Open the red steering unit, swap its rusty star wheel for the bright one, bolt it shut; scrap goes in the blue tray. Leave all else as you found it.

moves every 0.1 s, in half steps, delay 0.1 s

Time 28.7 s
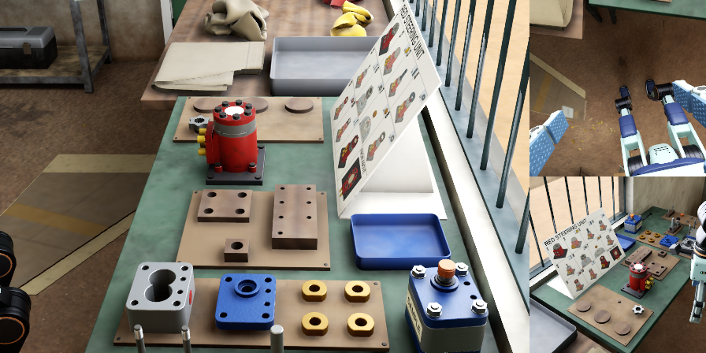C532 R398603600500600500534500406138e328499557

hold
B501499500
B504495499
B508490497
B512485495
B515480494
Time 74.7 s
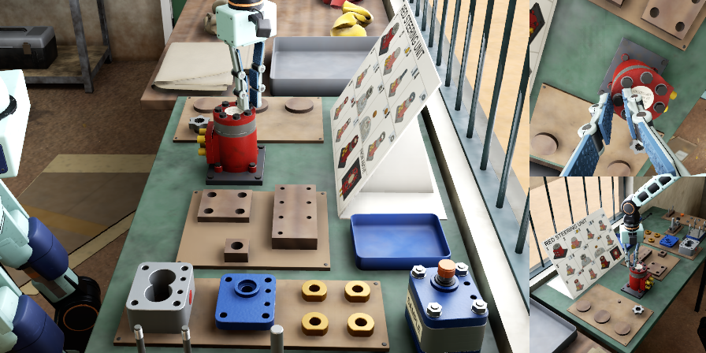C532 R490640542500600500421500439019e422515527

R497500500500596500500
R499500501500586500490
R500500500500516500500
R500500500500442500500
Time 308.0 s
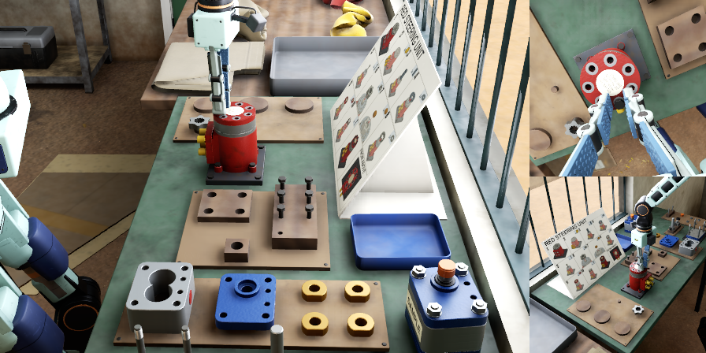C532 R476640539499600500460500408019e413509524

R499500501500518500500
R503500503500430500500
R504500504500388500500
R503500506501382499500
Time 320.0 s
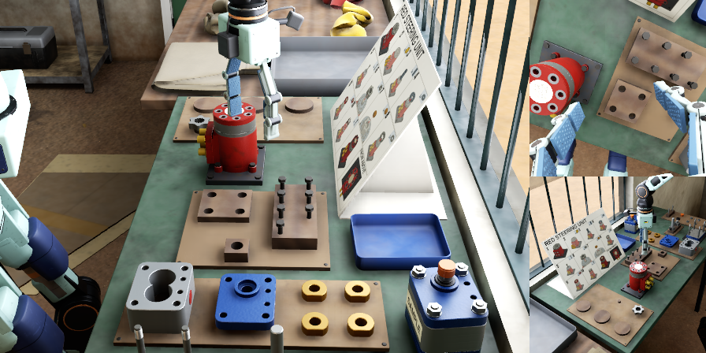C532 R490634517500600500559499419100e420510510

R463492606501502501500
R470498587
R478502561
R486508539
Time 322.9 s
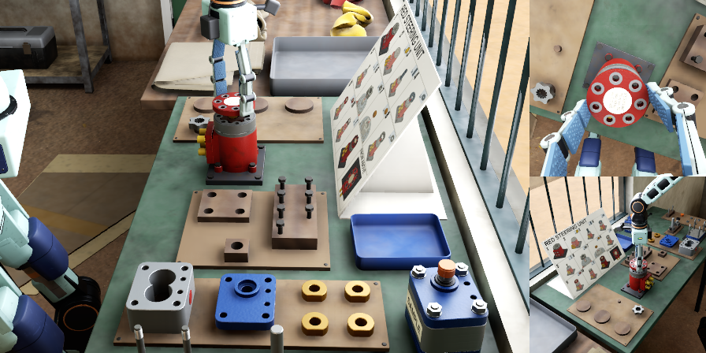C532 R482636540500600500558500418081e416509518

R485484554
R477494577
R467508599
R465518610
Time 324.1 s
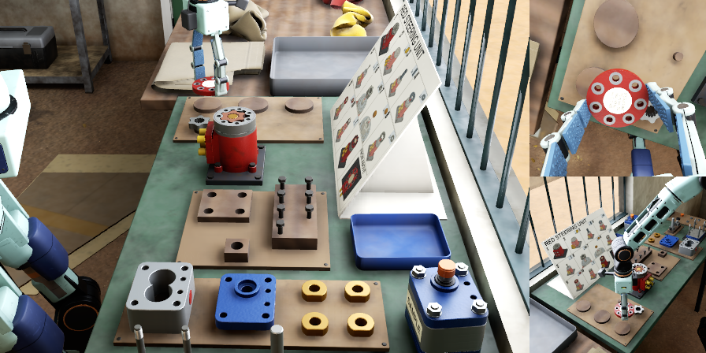C532 R463657600500600499558499418081e419528552

R492524526
R497522509
R501512501
hold
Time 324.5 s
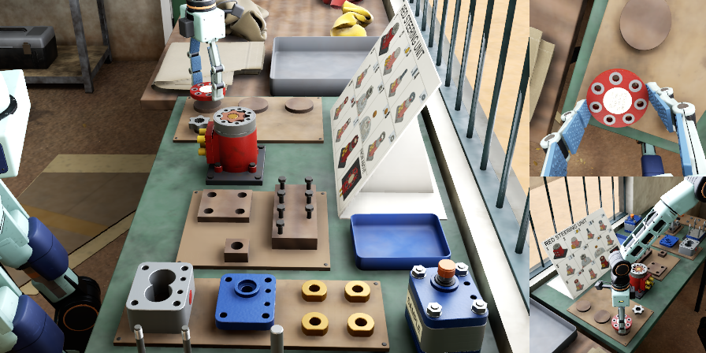C532 R462662604500600500558500418081e420531555

hold
hold
R499508499
R499516499
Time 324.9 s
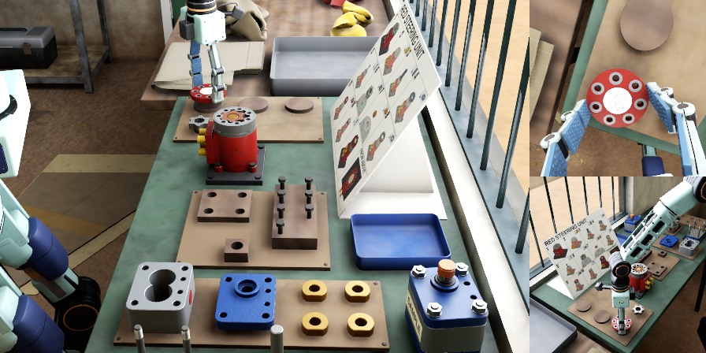C532 R462663603500600500558500418081e420532555

R499522499
R500518500
R500510500
hold
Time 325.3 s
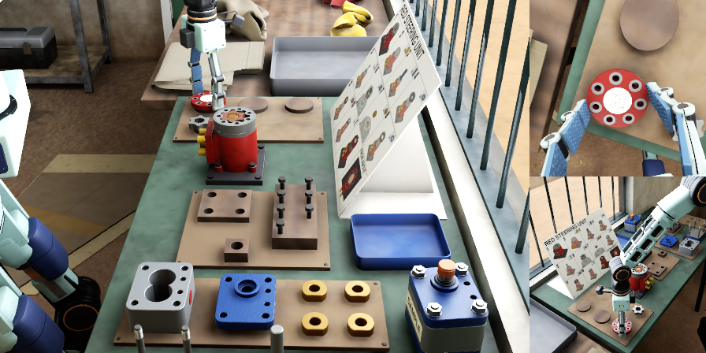C532 R462667603500600500558500418081e421534556

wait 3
R499500499500500500514
hold
R500498500
hold
hold
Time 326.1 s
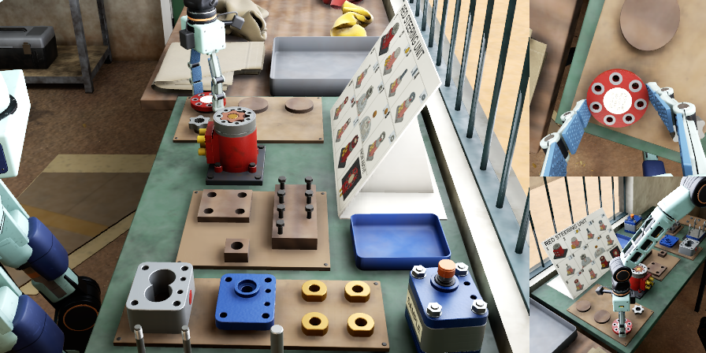C532 R462667603500600500558500418095e421534556

hold
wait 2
R499492499
R499474499
R503460491500500500505
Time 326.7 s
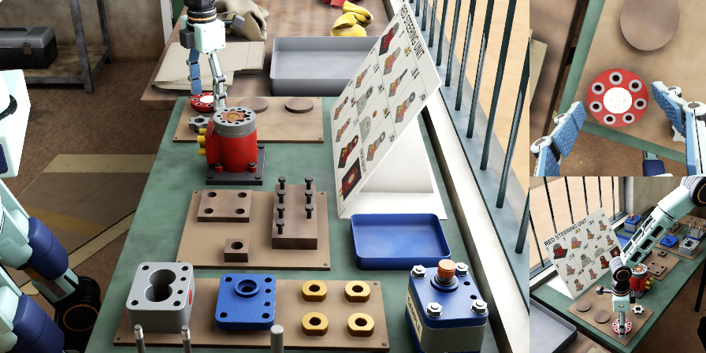C532 R462666603500600500558500418095e421532555

R508454480
R514450459
R519448436
R527444416
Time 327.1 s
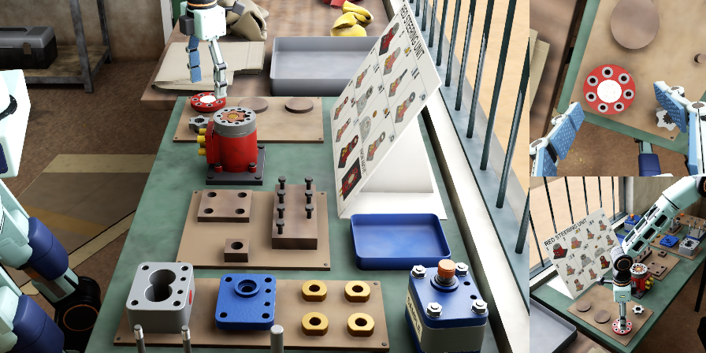C532 R465654594500600500558500418100e419524547

R531440403
R534436394
R534436392
R534448392
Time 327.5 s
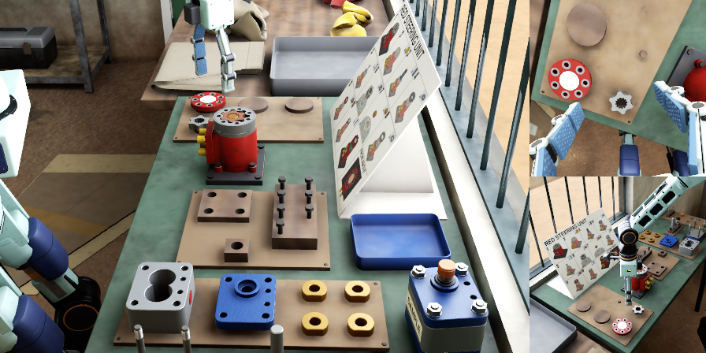C532 R472640572500600501558500418100e416514532

R538464384
R538480384
R534492394
R526500417
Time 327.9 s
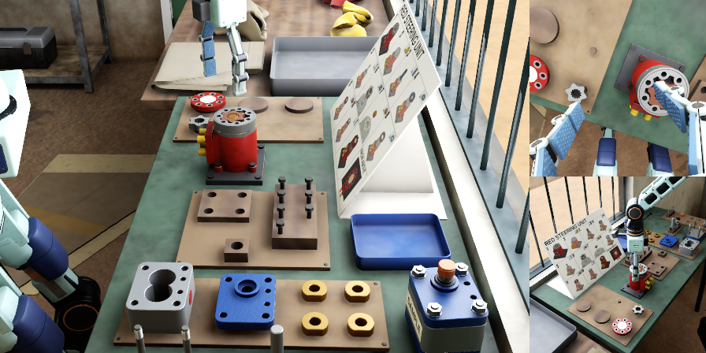C532 R479635551500600501558500418100e416510520

R518504443
R512510467
R507520484
R501520496
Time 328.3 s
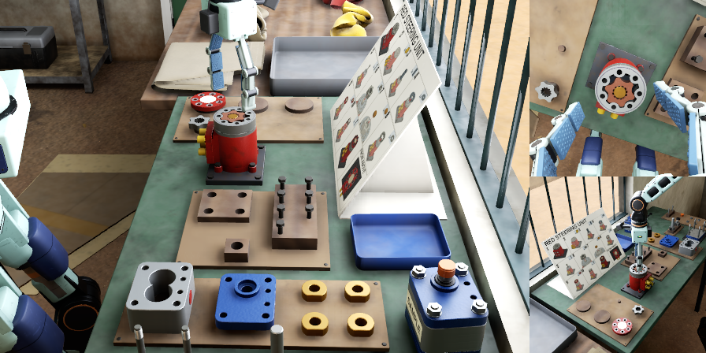C532 R482637539500600500558500418100e418510518

R500510500
hold
hold
R500512500
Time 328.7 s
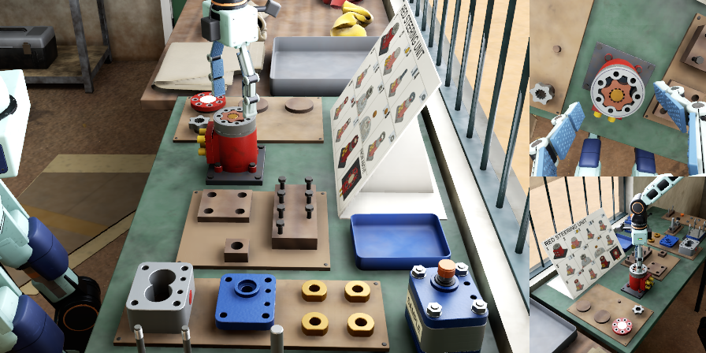C532 R482639539500600500558500418100e419511518

R500522500
R500528500
R500528500
R500524500
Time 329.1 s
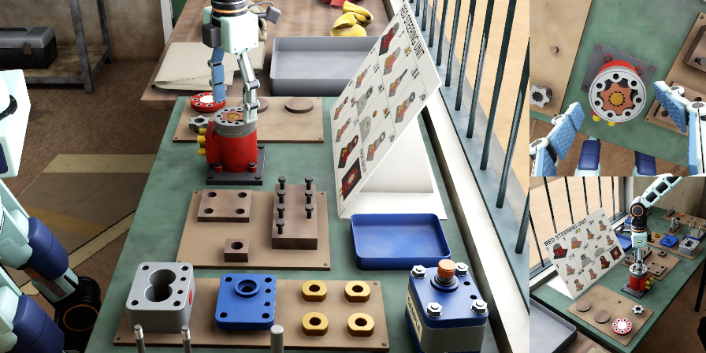C532 R482644539500600500558500418100e422513519

R500514500500500500470
R500506500
R500502500
hold
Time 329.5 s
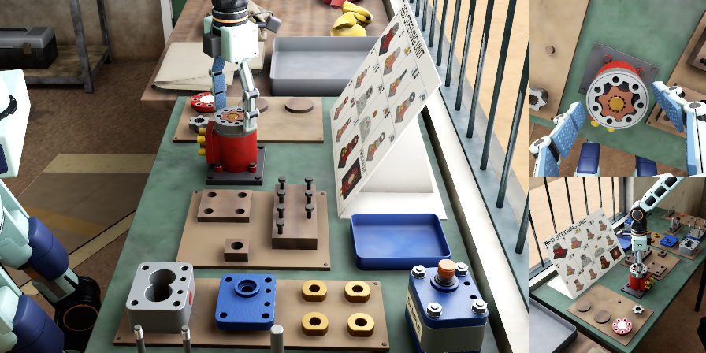C532 R482646539500600500558500418082e423514519

hold
hold
hold
hold
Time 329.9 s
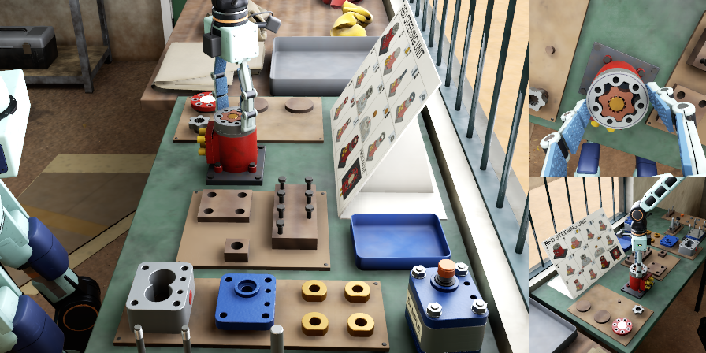C532 R482646539500600500558500418081e423513519

R500488500
R500474500
R500464500
R499462501
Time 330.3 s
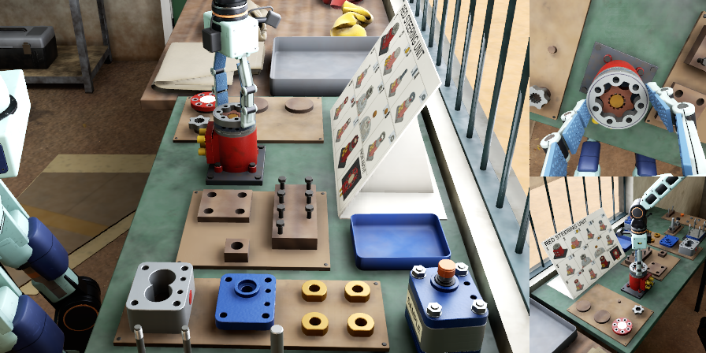C532 R482642539500600500558500418081e420512519

R500464508
R503470520
R505480541
R506490563
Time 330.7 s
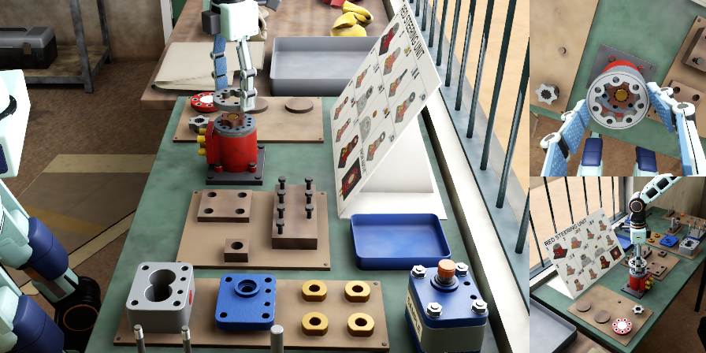C532 R483635546500600500558500418081e418511519

R510500589
R512508610
R510526617
R512544619
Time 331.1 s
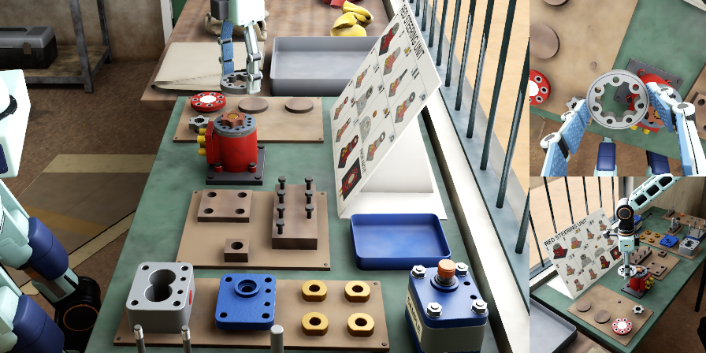C532 R485638566499600499558500418081e423517530

R512558613
R512562610
R510560603
R510556595
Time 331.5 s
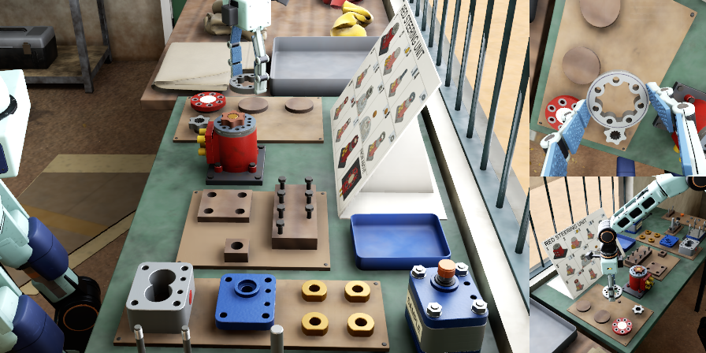C532 R487652590499600499558500418081e430532545

R508544573
R507534551
R505526527
R503524511
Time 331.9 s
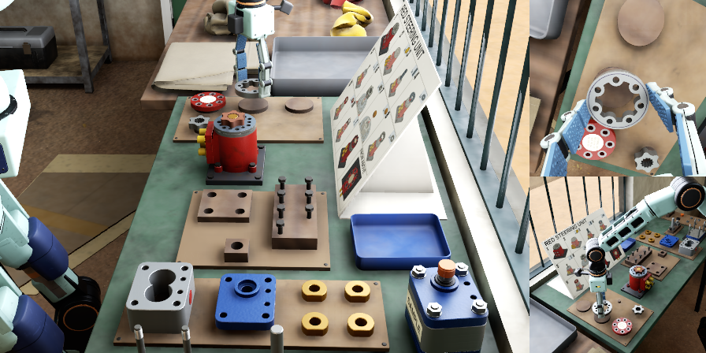C532 R489660602500600499558500418081e433543553

R500514503
R500502500
hold
hold
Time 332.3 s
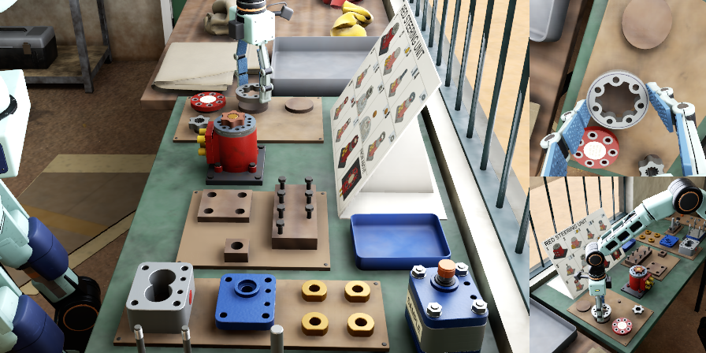C532 R489662603500600500558500418081e434544553

R500508500
R500518500
R500524500e502514510
R500520500e500512508
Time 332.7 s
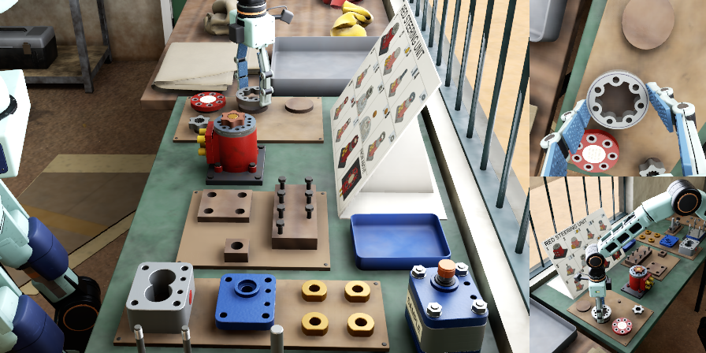C532 R489666603500600500558500418081e434546554

R500510500e502506504
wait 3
R500500500500500500514
hold
hold
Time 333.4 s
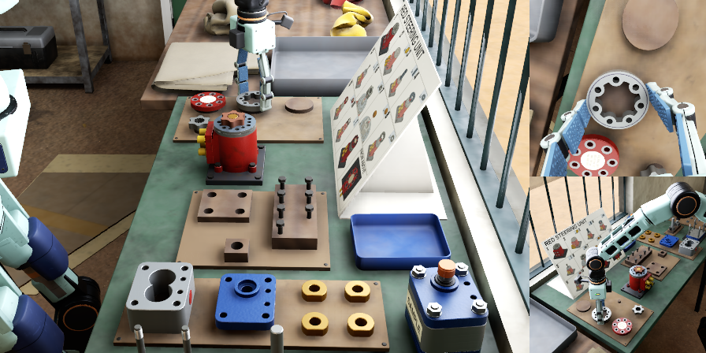C532 R489668603500600500558500418081e434547555

hold
hold
hold
hold
hold
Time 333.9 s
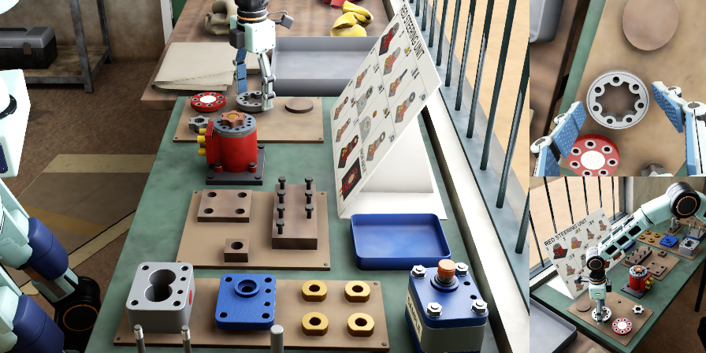C532 R489667603500600500558500418095e434547555

R500498500
R500484500
R500468497500500500465
R498456487
R496454472
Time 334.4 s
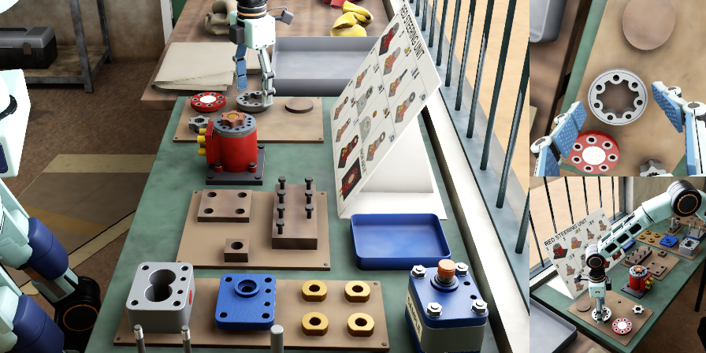C532 R489661602500600500558500418083e433543553

R494450451500502500500
R491448428500504500500
R490440408500506500500
R489436401499506501500
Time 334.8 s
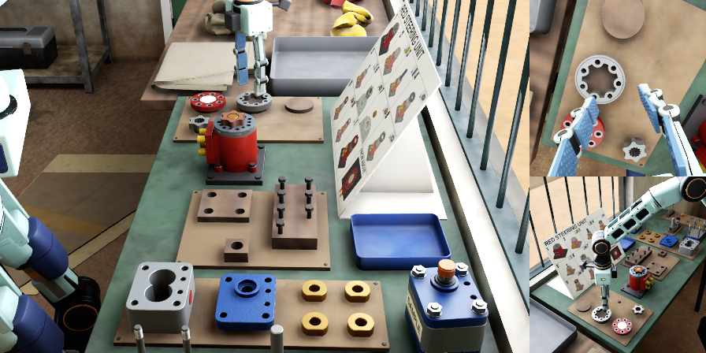C532 R487651590501600500556500417060e429529543

R489434396499506501500
R487438394499506501500
R487452386499506501500
R487470383499506501500
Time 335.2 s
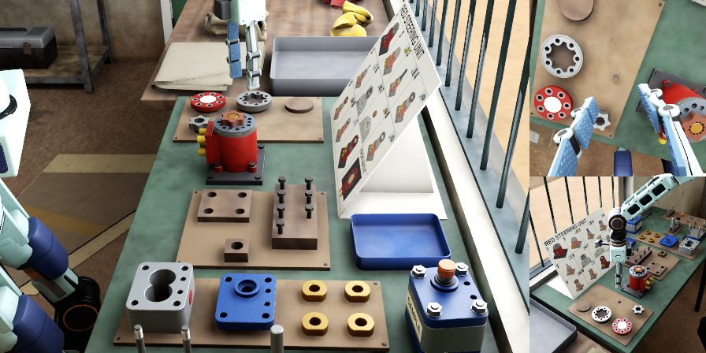C532 R485638567501600501552500415060e421515529

R487488389499506501500
R489498404499506501500
R492502427
R496504449499502501500
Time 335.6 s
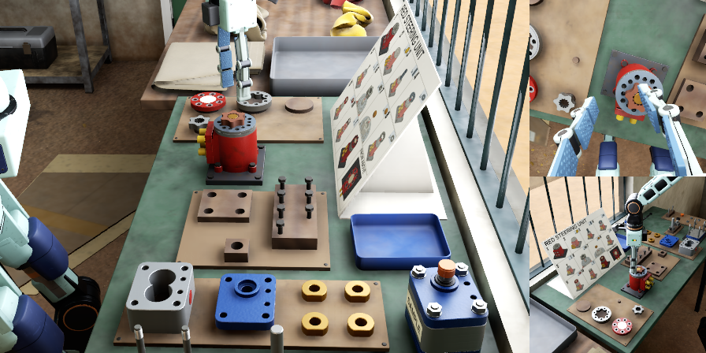C532 R482635543501600501549500413060e416509519

R498510473499502501500
R500516489
R499514499
hold
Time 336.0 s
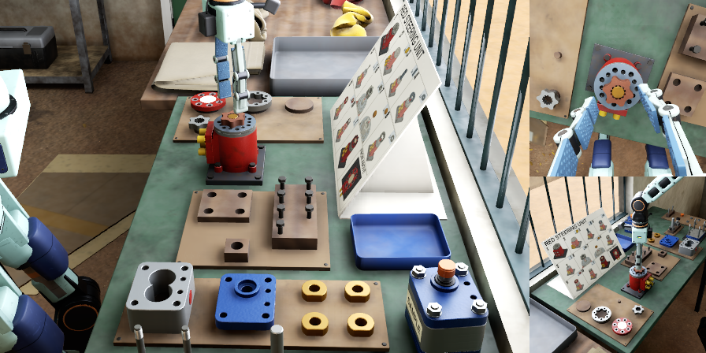C532 R481638539500600500548500412060e417510518

R500500500
hold
R500502500
R500512500
R500522500
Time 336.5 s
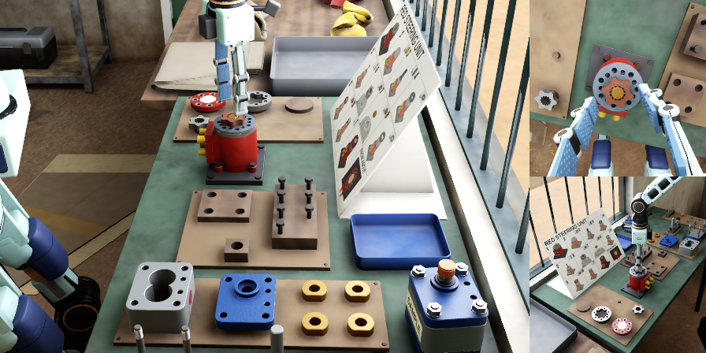C532 R481638539500600500548500412060e418510519

R500528500
R500528500
R500524500
R500516500500502500473
